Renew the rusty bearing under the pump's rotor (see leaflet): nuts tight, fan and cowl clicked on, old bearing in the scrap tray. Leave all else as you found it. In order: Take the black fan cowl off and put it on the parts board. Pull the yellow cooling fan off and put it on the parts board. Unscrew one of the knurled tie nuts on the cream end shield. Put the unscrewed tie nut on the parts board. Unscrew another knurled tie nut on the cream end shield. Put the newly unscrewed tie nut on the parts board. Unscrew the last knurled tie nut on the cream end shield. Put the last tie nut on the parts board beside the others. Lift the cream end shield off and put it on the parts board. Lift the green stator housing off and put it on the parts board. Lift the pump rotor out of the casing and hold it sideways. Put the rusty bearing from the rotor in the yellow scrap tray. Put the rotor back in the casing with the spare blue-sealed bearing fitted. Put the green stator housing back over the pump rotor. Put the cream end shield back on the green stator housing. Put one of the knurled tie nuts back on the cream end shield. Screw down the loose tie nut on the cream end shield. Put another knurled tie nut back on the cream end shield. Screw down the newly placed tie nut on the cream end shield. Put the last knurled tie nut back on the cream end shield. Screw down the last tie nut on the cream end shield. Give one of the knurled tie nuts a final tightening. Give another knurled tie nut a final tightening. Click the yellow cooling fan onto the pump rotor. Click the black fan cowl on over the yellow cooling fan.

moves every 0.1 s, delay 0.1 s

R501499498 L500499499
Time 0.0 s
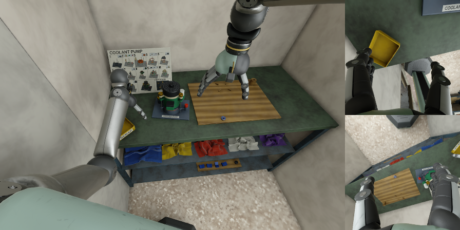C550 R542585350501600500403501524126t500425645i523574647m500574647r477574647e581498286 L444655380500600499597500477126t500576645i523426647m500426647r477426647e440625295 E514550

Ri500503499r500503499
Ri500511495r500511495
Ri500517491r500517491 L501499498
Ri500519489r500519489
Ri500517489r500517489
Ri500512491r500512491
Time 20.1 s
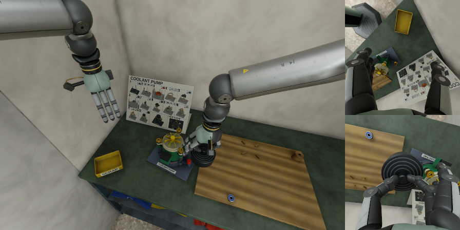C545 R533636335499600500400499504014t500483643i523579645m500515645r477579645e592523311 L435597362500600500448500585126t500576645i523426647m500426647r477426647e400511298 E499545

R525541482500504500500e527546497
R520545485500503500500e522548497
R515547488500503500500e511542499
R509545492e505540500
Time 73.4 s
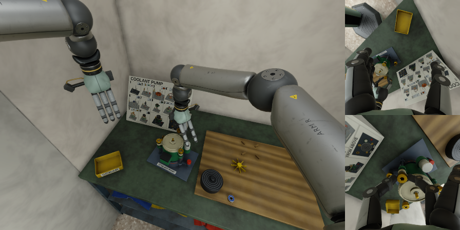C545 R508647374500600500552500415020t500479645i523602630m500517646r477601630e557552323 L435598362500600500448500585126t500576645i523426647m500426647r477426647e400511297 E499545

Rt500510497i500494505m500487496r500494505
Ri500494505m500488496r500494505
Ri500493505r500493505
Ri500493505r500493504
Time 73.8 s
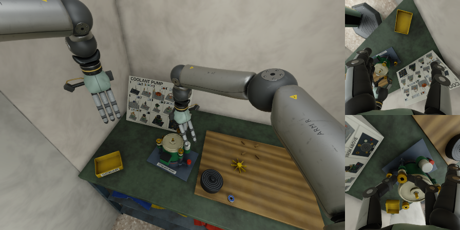C545 R508647374500600500552500415018t500480644i523595636m500516646r477594636e557552323 L435598362500600500448500585126t500576645i523426647m500426647r477426647e400511297 E499545

R501499498500494500500t500509497r500493504
R501499498500478500500i500495503r500493504e493494500
R501498498500465500500r500493504
R501498498501460500500r500493504
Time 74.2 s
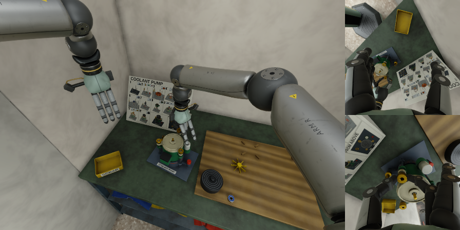C545 R508647374500600500564500423018t500480644i523588640m500516646r477586641e556551322 L435598362500600500448500585126t500576645i523426647m500426647r477426647e400511297 E499545

R501499498501458501500i500497501
R501499498500459501500
R501499498500459500500i500497502
R501498498500459500500i500495502
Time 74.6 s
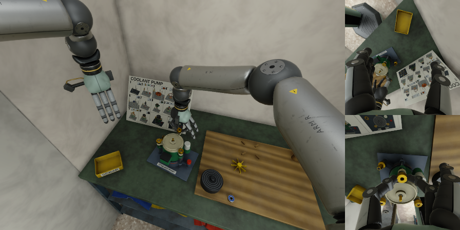C545 R508647374500600500597500474018t500480644i523584642m500516646r477580645e555546322 L435598362500600500448500585126t500576645i523426647m500426647r477426647e400511297 E499545

R501497498500466501500
R501493498501482501500i500498501
R503488497i500498501
R507483494500501500500
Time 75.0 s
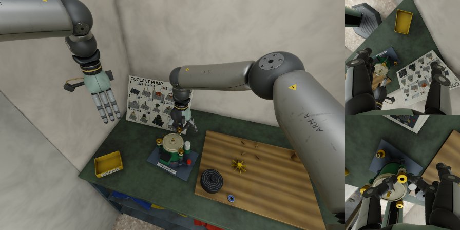C545 R508646374500600500598500521018t500480644i523579644m500516646r477579645e554542322 L435598362500600500448500585126t500576645i523426647m500426647r477426647e400511297 E499545

R515485489500505500500
R527495480500509500500
R539504473500514500500
R543511470500518500500e547502494
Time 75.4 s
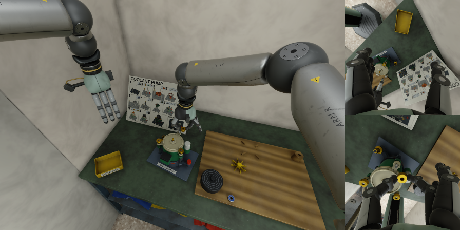C545 R515641369500600500599500514018t500480644i523578645m500516646r477579645e564537321 L435598362500600500448500585126t500576645i523426647m500426647r477426647e400511297 E499545

R543514470500521500500
R542516470499523500500
R541518470499526500500
R540520471500527500500
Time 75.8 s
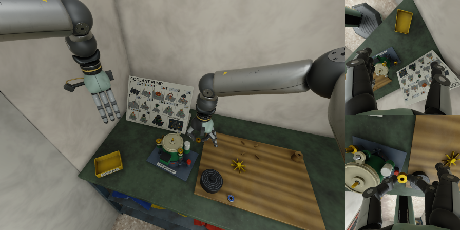C545 R532647357500600500599500484018t500480644i523578645m500516646r477579645e585539318 L435598362500600500448500585126t500576645i523426647m500426647r477426647e399511298 E499545

R540521471500527500500
R539522471499527500500
R538523472499527500500
R538524473500525499500e529514481
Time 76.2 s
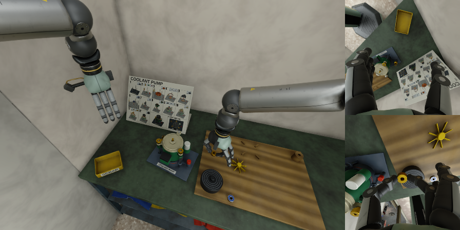C545 R550657345499600500584500445018t500480644i523578645m500516646r477579645e603546310 L435598362500600500448500585126t500576645i523426647m500426647r477426647e400511298 E499545

R537527473500523499500e529518478 Le504502503
R536529474500521500500e529527475
R533531476500517500500
R525532482500513499500
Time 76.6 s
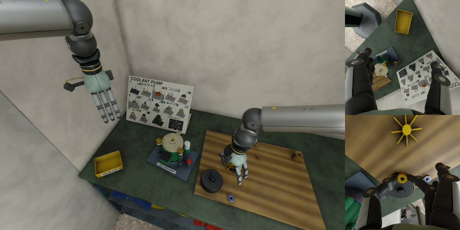C545 R566669333500600500559500419018t500480644i523578645m500516646r477579645e617555300 L435598362500600500448500585126t500576645i523426647m500426647r477426647e400511298 E499545

R516531487500509499500
R507525493
R501518498
R498511500
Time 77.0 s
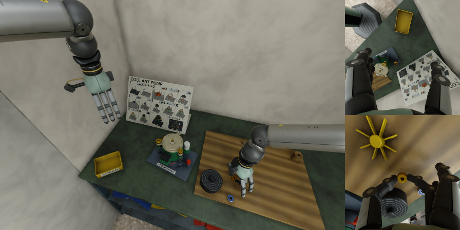C545 R574683328500600500547500412018t500480644i523578645m500516646r477579645e620563296 L435598363500600500448500585126t500576645i523426647m500426647r477426647e399511298 E499545

R499506499
hold
hold
hold
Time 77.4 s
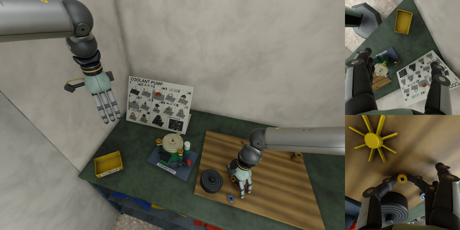C545 R573686328500600500548500412018t500480644i523578645m500516646r477579645e620565296 L435598362500600500448500585126t500576645i523426647m500426647r477426647e400511298 E499545

hold
R500500499t500505498m500492497
Rt500501500m500499500
Rt500499500m500501500
hold
Rt500499500m500501500
Rt500499500
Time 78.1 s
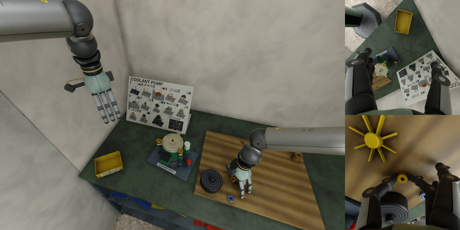C545 R573686328500600500548500412021t500479645i523578645m500518646r477579645e620565296 L435598363500600500448500585126t500576645i523426647m500426647r477426647e400511298 E499545

Rt500497500m500502500
hold
Rt500499500i500502499r500502499
Ri500513493m500502500r500512493
Ri500518489r500517489
Ri500518488r500517489
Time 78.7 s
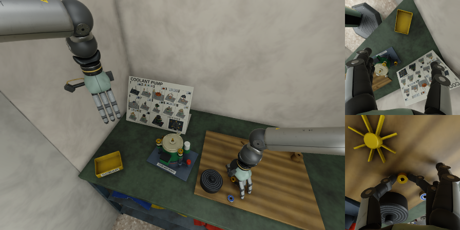C545 R573687328500600500548500412026t500477645i523581644m500520646r477582644e620565296 L435598362500600500448500585126t500576645i523426647m500426647r477426647e399511298 E499545

Ri500513491m500501500r500513491
Rt500499500i500509493r500508494
R500495499r500504496
R500487499
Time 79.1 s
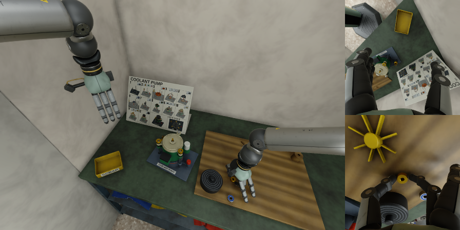C545 R573687328500600500548500412027t500477645i523601631m500522646r477600631e620565296 L435598362500600500448500585126t500576645i523426647m500426647r477426647e399511298 E499545

R498476500501503500500i500503497r500502498
R495463500500509500500r500504496
R489454502500514500500r500504496e503479500
R481453506500519500500e497479506
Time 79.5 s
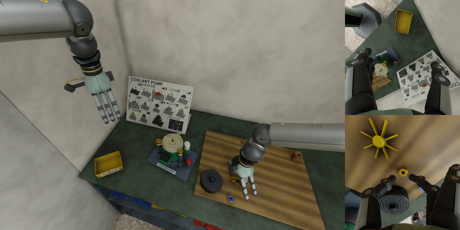C545 R572677328500600500542500409028t500476645i523600632m500522646r477599632e622561294 L435598362500600500448500585126t500576645i523426647m500426647r477426647e399511298 E499545

R473455508500524500500r500504496e489482513
R466460511499528500500r500504496
R461465512499531500500r500504496
R458470513500533500500
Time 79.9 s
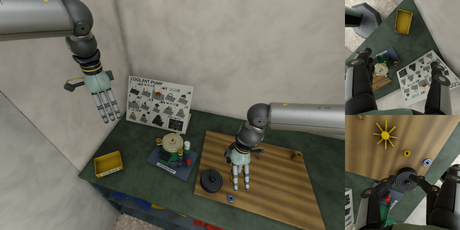C545 R562657332500600501509501400028t500476645i523600631m500522646r477599632e619552299 L435598363500600500448500585126t500576645i523426647m500426647r477426647e399511298 E499545

R455473514500536501500e466487526
R453477514499538501500e460479527
R451480515499539500500r500504496e454478527
R451484515500539500500e451484524
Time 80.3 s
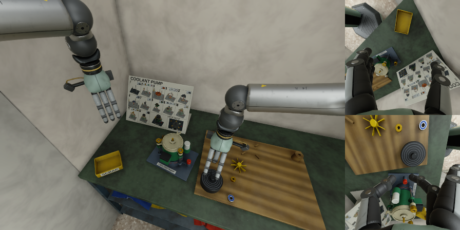C545 R543645338500600500457500410028t500476645i523600631m500522646r477599633e604545309 L435597362500600500448500585126t500576645i523426647m500426647r477426647e400511298 E499545

R451487515500539500500e452487520
R451489516500539501500e452494517
R450491516500537501500r500504496e451494514
R451494515499534501500e448499512
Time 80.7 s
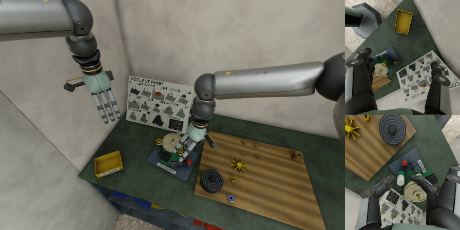C545 R522639346500600500414500449028t500476645i523601631m500522646r477598633e584539318 L435598362500600500448500585126t500576645i523426647m500426647r477426647e400511298 E499545

R451496515500532500500e450505509
R450500515500529500500e447507506
R452504514500525500500r500504496e444505502
R456508514500520500500e446509499
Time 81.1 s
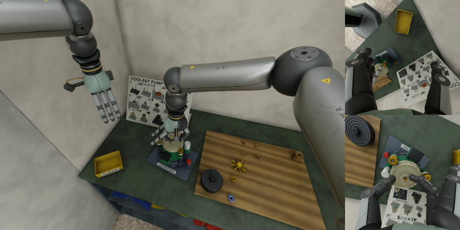C545 R499638353500600500400500495028t500476645i523601631m500522646r477598633e561540322 L435597362500600500448500585126t500576645i523426647m500426647r477426647e400511298 E499545

R465512511500515500500
R479514506501509501500r500507494
R491512502501505501500
Rr500504496
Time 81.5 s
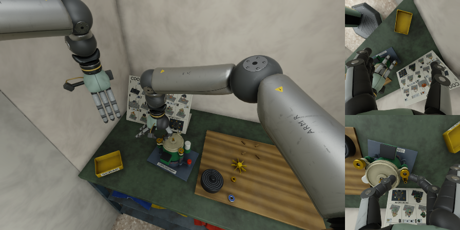C545 R484642358500600500402500519028t500476645i523601631m500522646r477598633e544545321 L435597362500600500448500585126t500576645i523426647m500426647r477426647e401511297 E499545

R502500499
hold
Rr500504497
R500500499500507500500t500502500i500502498m500498500r500504497
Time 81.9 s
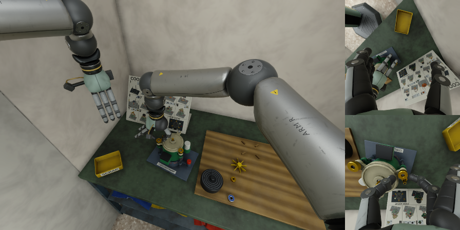C545 R483644358500600500402500521028t500476645i523601631m500522646r477599632e542546321 L435597362500600500448500585126t500576645i523426647m500426647r477426647e400511297 E499545

R501501499500525500500t500505500m500495500
R501501499500540500500e498508500
R502501499500546499500t500505500m500496500e497505501
R501499499500546500500t500502499m500497499e495501499
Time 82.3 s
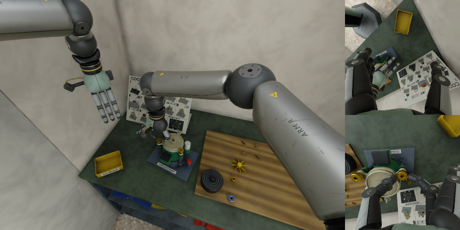C545 R483645358500600500414500552022t500479645i523600632m500518646r477602630e543549321 L435598362500600500448500585126t500576645i523426647m500426647r477426647e400511298 E499545

R502500498499546500500t500500501m500500501 Le503503502
R502498499500547500500t500501500m500499500e500506500
R503501498500546500500t500504499i500501499m500493498r500500499
R502499500500539500500t500501500i500503497m500499500r500501499
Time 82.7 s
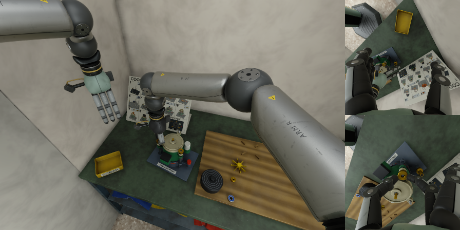C545 R483646358500600500468500595018t500481645i523600632m500517647r477601631e543551321 L435598362500600500448500585126t500576645i523426647m500426647r477426647e400511298 E499545

R502506498499521500500t500501500i500504496r500503497
R500507498500498500500i500504496r500504496
R500505498501470500500
R500504497500451500500m500504502
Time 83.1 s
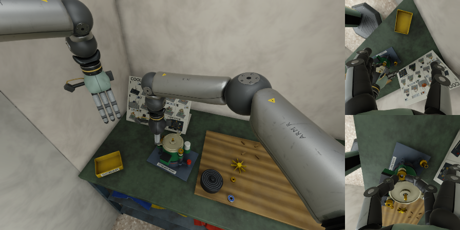C545 R483647359500600500499500600013t500482645i523599632m500513645r477600631e543554321 L435598362500600500448500585126t500576645i523426647m500426647r477426647e400511298 E499545

R500504497500445500500m500505502r500502498e493488499
R499504497500443501500m500505503e493485498
R499503497500443500500i500503497r500503497e494491499
R500502498500443500500t500502499i500503498m500494498r500503498
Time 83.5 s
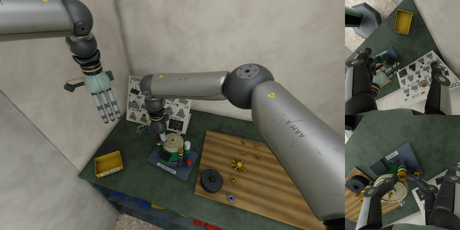C545 R483647359500600501430500572016t500483645i523599632m500517646r477599632e541547321 L435598362500600500448500585126t500576645i523426647m500426647r477426647e400511298 E499545

R501502498500443500500t500504499i500500499m500488495r500501500
R501502499501443501500t500505499i500499501m500491497r500499501e493486497
R501502499501443501500i500495504m500494498r500496503
R501502499500443501500i500494505r500496503e494495498
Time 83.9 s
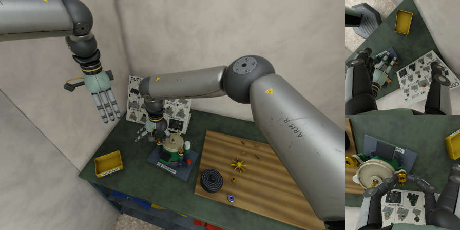C545 R483647359500600500400500497015t500482644i523599632m500515646r477600632e539542320 L435597363500600500448500585126t500576645i523426647m500426647r477426647e400511298 E499545

R500502499500443501500i500496503e496500499
R500502499500443501500i500497502r500496502e498503500
R499502498501443501500i500498501r500496503e497504500
R499502498501444501500i500497502r500495503e497504500
